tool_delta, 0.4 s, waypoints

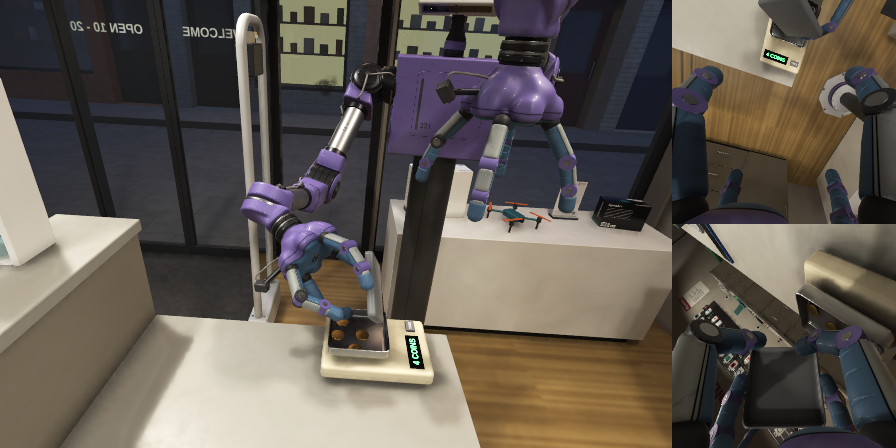R 50 409 511, 67 38 -64, 67 5 74, 93, tips 0 -44 174, 32 0 171, 18 69 178, -69 -18 178. L 256 199 552, 0 100 0, -87 0 49, 195, tips 0 110 179, 110 0 179, 0 -110 179, -110 0 179. Camera 544, 2 45 89, 100 -4 0

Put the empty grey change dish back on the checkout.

R472513511513547472485t500500500i501500500m482473496r527518496 L500500500
